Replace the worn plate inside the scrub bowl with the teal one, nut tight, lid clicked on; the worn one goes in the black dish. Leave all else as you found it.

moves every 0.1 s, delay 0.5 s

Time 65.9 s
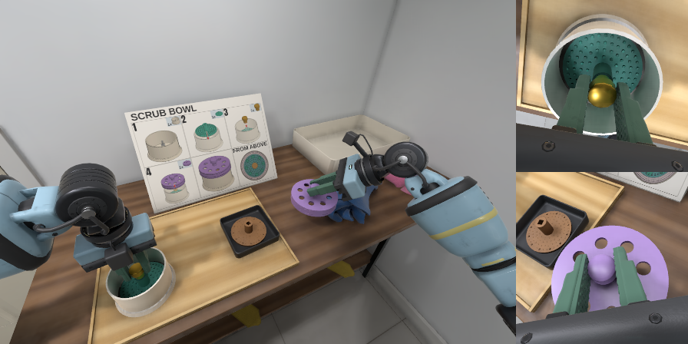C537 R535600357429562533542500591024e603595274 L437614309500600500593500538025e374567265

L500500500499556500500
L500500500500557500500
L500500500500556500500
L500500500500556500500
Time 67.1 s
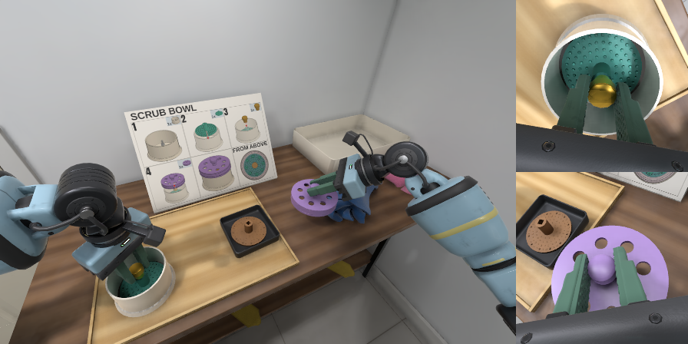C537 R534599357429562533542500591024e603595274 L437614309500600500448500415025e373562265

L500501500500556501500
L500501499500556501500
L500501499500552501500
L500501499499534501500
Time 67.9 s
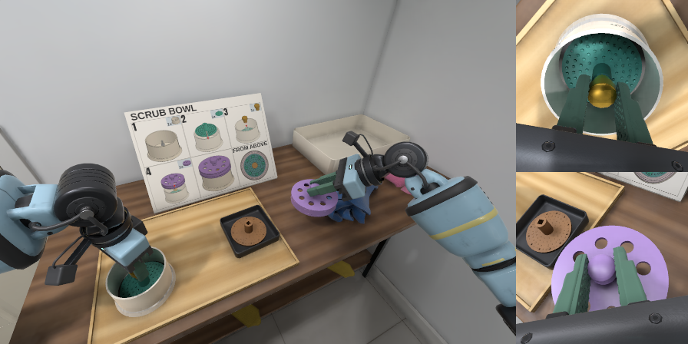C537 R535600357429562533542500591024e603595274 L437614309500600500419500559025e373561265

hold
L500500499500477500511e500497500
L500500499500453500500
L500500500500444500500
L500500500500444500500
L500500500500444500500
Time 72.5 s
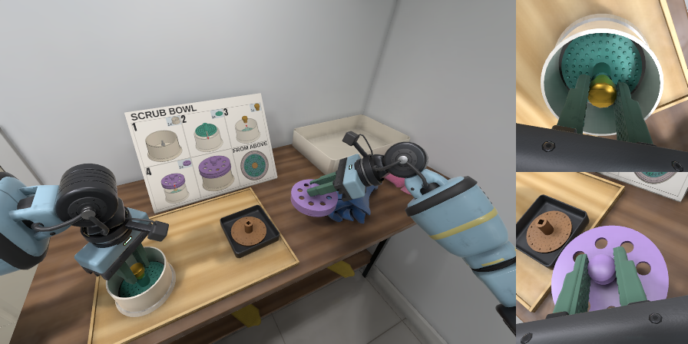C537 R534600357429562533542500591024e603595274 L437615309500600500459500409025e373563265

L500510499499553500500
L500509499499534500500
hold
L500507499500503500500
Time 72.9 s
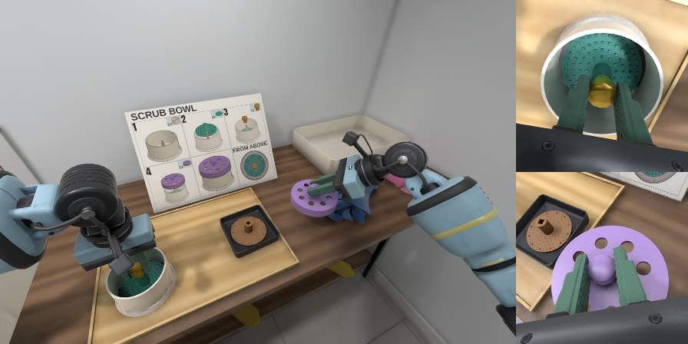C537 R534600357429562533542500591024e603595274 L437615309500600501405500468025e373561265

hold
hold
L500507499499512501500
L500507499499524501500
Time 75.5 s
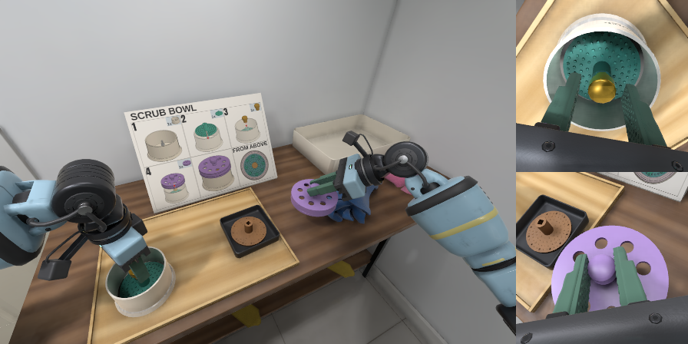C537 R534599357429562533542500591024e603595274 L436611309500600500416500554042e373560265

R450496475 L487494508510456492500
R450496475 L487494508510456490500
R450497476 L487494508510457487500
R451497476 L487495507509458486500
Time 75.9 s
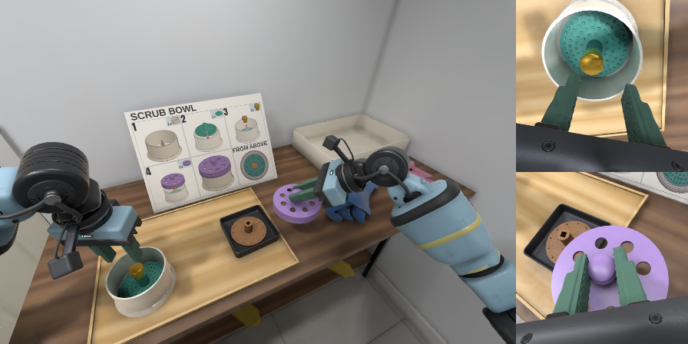C537 R520599350429562533542500591024e599597275 L432603311501599511400502492042e370557262

R450496475 L486495507509458484500
R451497476 L487495507509458483500e490499481
R450497475e460505504 L486496508509459481500
R450497475 L486495508509460480500
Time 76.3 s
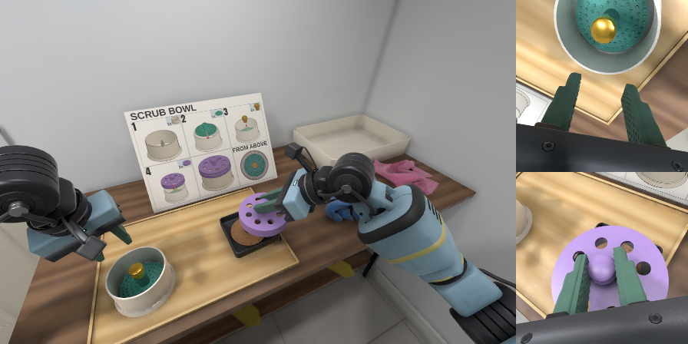C537 R498597340429562533542500591024e590600278 L427601315502596526427520435042e365557255

R450497476 L486496507509461478500
R451496476 L487496507509461477500
R451496476 L486497508508462475500
R451497476 L486496508508463473500
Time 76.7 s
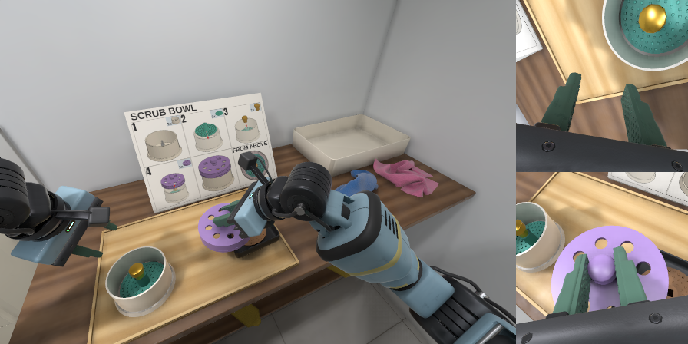C537 R476596330429562533542500591024e576602281 L421598318504591541485541410042e361558247

R455502478 L486496507509464472500
R462509481 L486496507509466471500
R474514487500500501500 L487497507508468471500
R486516493 L488497507507471472500
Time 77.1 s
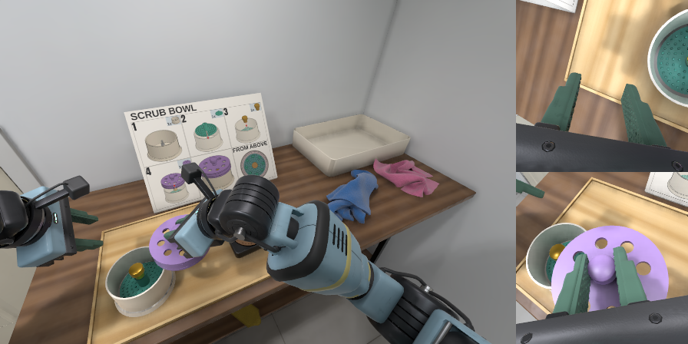C537 R454595320429562533542500591024e558602283 L415597321505584555550545426042e357559239

R495512497 L492498504504482481500
L497499502502493493500
hold
L501500500500500500500
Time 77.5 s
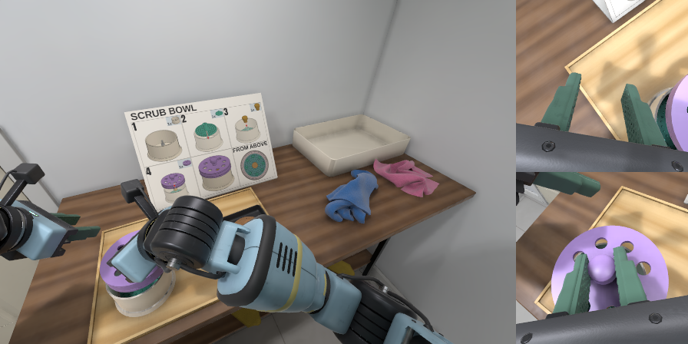C537 R436597311429562533541500591024e542601281 L409595324507574567593520469042e355559231

hold
hold
R501502501
R502505501
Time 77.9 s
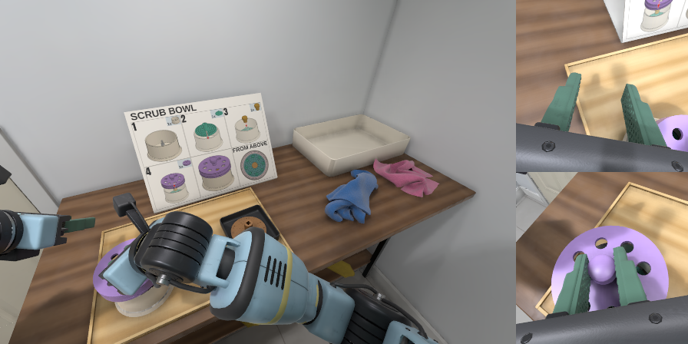C537 R434601310428562533542500591024e540603279 L406594326507569572600500491042e354559227

R502507501
R500506500
R500506500
R500507499
R500509500
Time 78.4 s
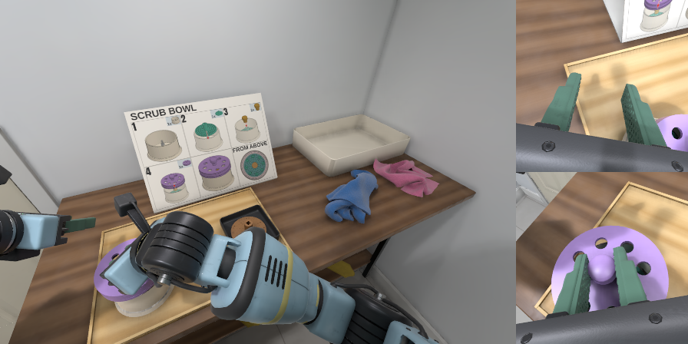C537 R434602311428562533542500591024e540603279 L406594326507569572600500491042e354559227

R500511500
R501512501
R501514501
R501515501
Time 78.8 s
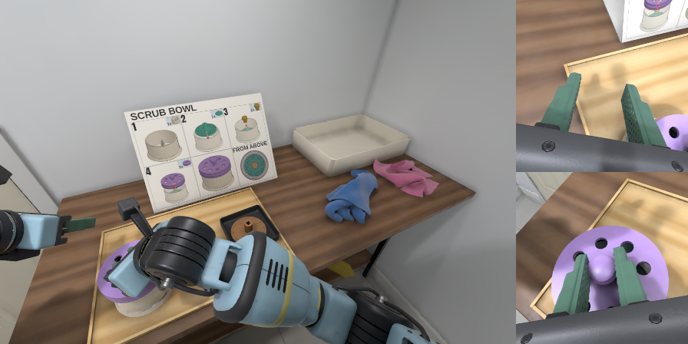C537 R434603311428561533542499591024e541604278 L406594326507569572600500491042e354559227

hold
R501511501
R501507501
R501504501
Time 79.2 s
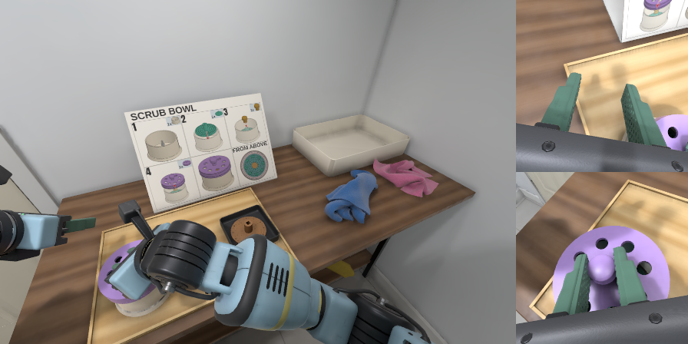C537 R434604311427560534541499591024e541605278 L406594326507569572600500491042e353559227

R501501501
hold
hold
hold
R500497499499500501500
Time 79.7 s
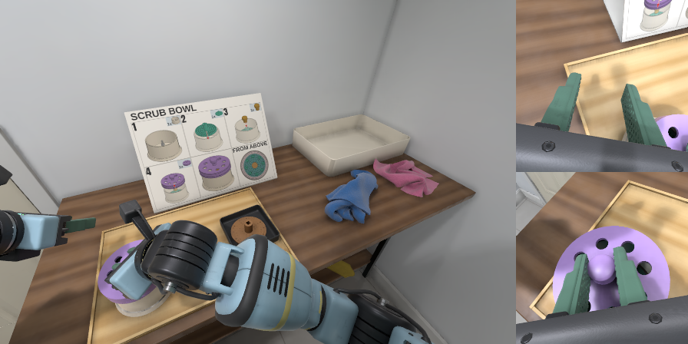C537 R434604311427560533541499591024e541605278 L406594326507569572600500491042e354559227

R500495498497500502500
R500498499
R499503500
R500506500
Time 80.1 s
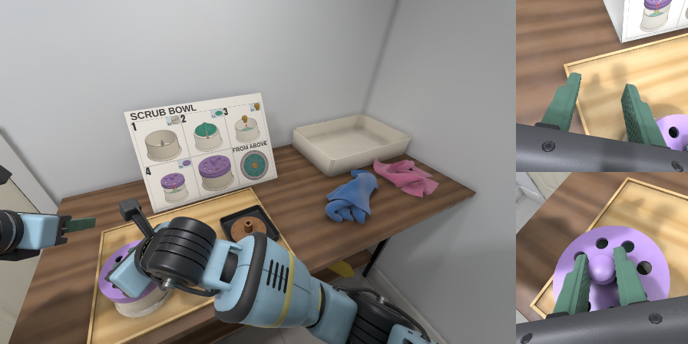C537 R434604311428561533542500591024e541604278 L406594326507569572600500491042e354559227

R500508500
R500512500499500500500
R501517501
R501520501
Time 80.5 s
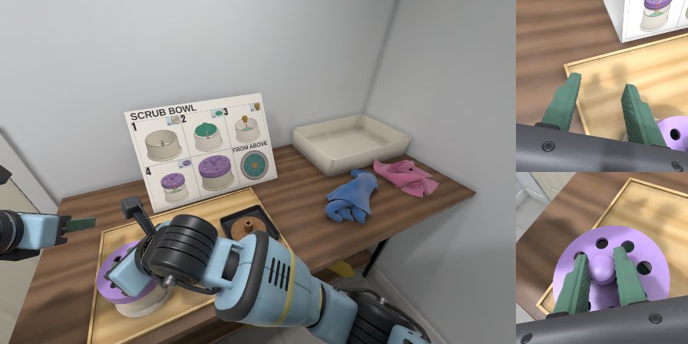C537 R434603310427561531542503591024e541605278 L406594326507569572600500491042e354559227

R501521502
R501522502
R501520502
R501512502
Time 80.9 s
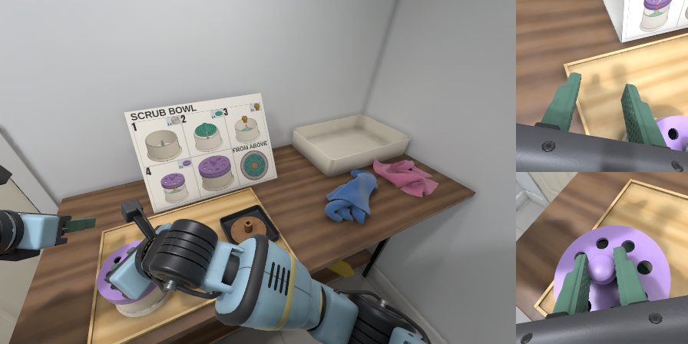C537 R434604310426559532541502591025e541605278 L406594326507569572600500491042e353559227

R501505502
R501501502
R501498502
hold
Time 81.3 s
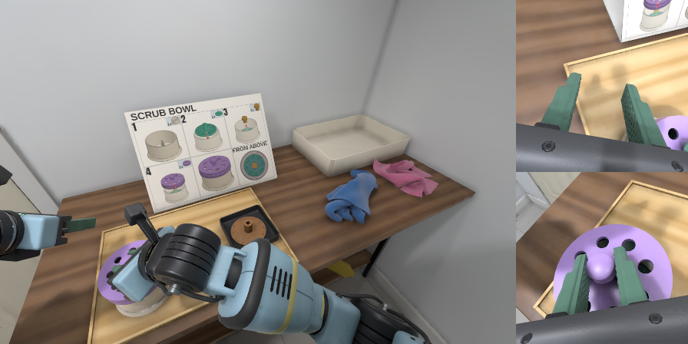C537 R434605310425558532541502591025e542607277 L406594326507569572600500491042e353559227

hold
hold
R500497501499500501500
R500495501498500502500
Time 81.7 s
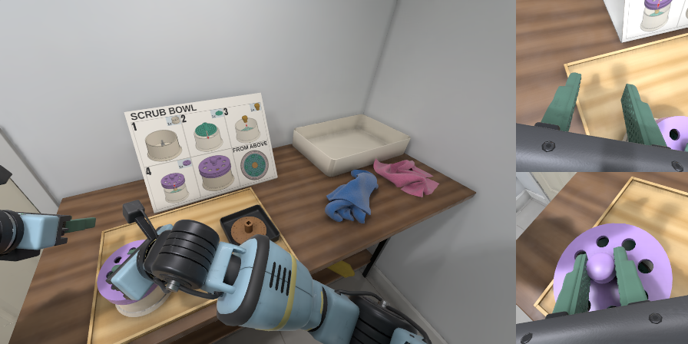C537 R434605310426560531541503591025e542606277 L406594326507569572600500491042e354559227

R500496502497500502500
R500499502497500502500
hold
hold
hold
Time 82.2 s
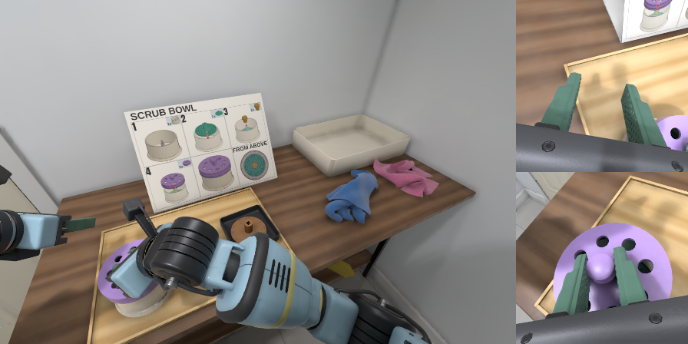C537 R434604310427561531542504591024e542605278 L406594326507569572600500491042e354559227

R501501500
R502502500
R501504500
R500505499
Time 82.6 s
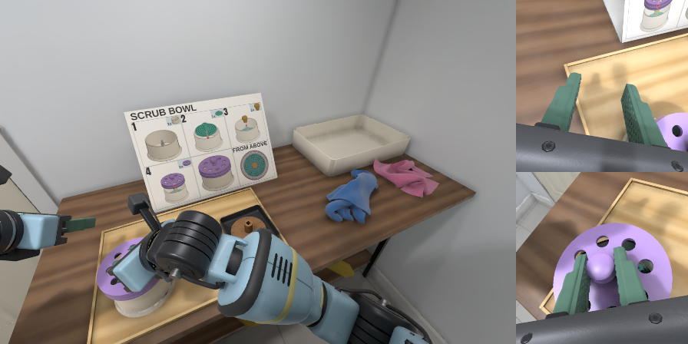C537 R434603311425560528541509591024e542605277 L406594326507569572600500491042e354559227

R500506499
R500507500
R500507500
R501508500
R500510500
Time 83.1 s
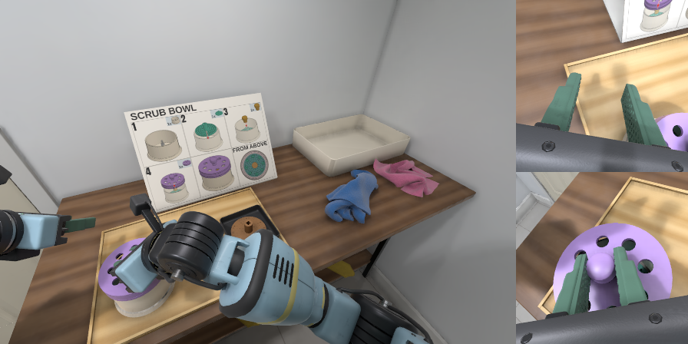C537 R435604311425560529541509591024e542606277 L406594326507569572600500491042e354559227

R501512500
hold
hold
R501508500
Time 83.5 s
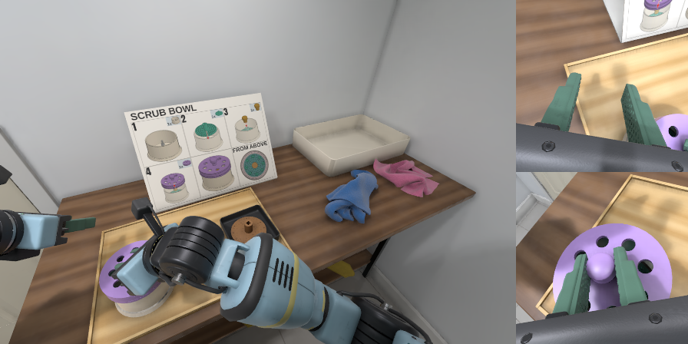C537 R435606311425559529541509591024e543607277 L406594326507569572600500491042e354559227

R501504500
R501501500
R501498500
hold
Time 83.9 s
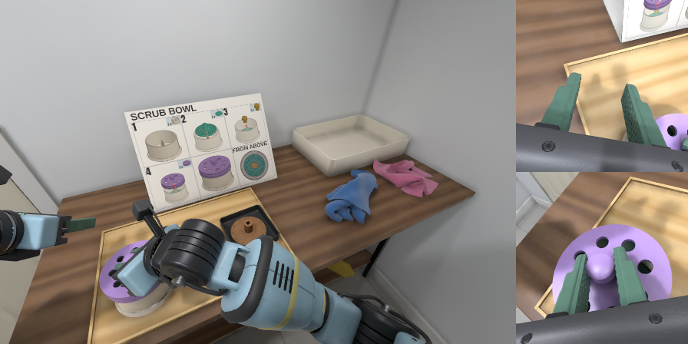C537 R435606311424558530541508591024e543607276 L406594326507569572600500491042e354559227

hold
hold
hold
R500499499500500500522
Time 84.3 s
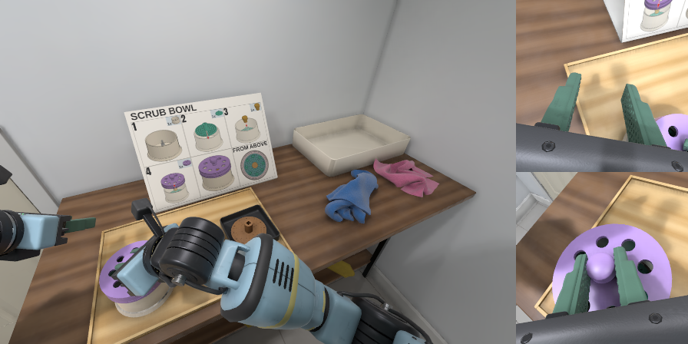C537 R435606311425559529541508591024e543607276 L406594326507569572600500491042e354559227

hold
R501501500
hold
R501499500500500500503
R504489498
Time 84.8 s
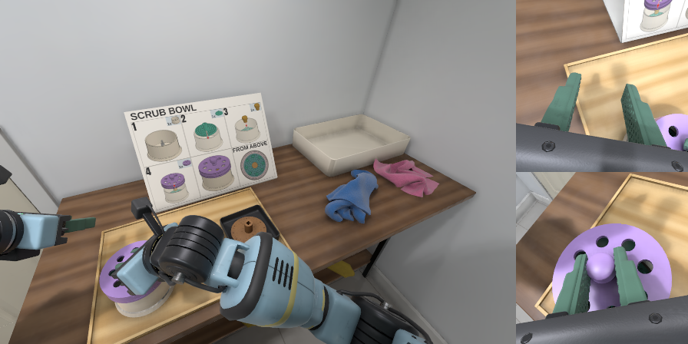C537 R435605311425560529541509591025e543606277 L406594326507569572600500491042e354559227

R509477496500500500505
R517467494
R522462493500500499504e505490509
R523463493
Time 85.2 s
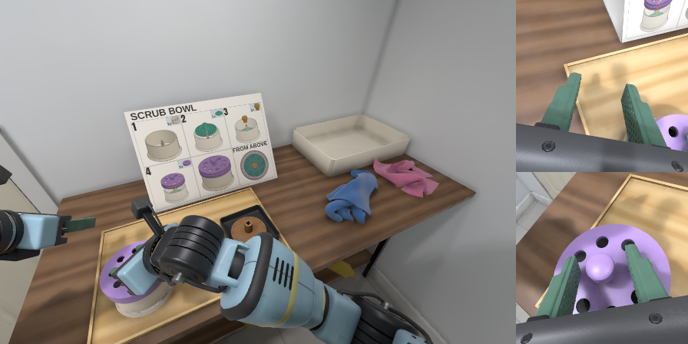C537 R435605311425560529541508591049e543606277 L406594326507569572600500491042e354559227

R521468493
R517477494
R511484496
R505492498
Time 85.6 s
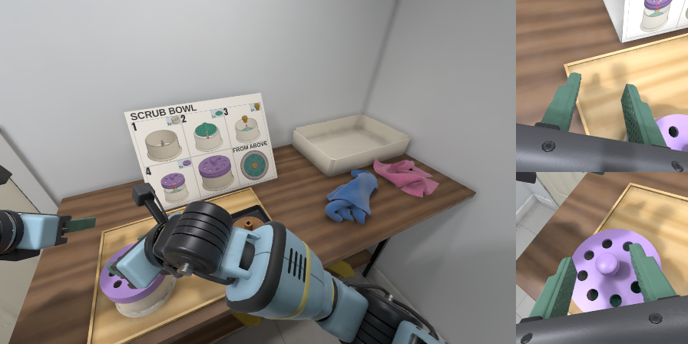C537 R440594309425559529541508591058e544604279 L406594326507569572600500491042e354559227

hold
hold
hold
hold
